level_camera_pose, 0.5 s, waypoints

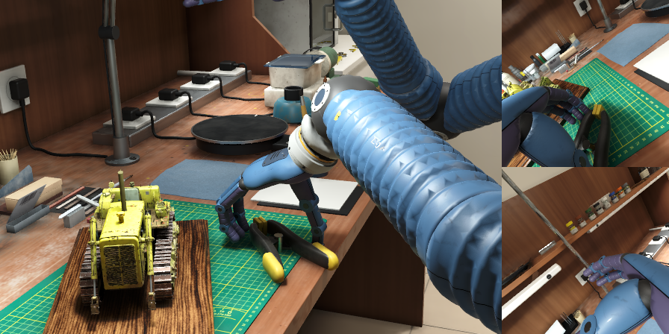R -96 106 1125, -95 20 -23, -24 0 97, 116, tips 15 -27 139, 23 111 142, 6 111 142, -11 111 137. L 22 419 905, 1 98 21, 93 7 -37, 96, tips 15 14 141, 23 -97 142, 6 -97 142, -10 -98 137. Camera 442, -1 33 94, 100 4 0
R476526531405520477476500597116t500500500i500500500m500500500r500500500 L505605476501598521593507463096t500500500i500500500m500500500r500500500

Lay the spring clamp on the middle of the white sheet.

L507604470490598517598507519096
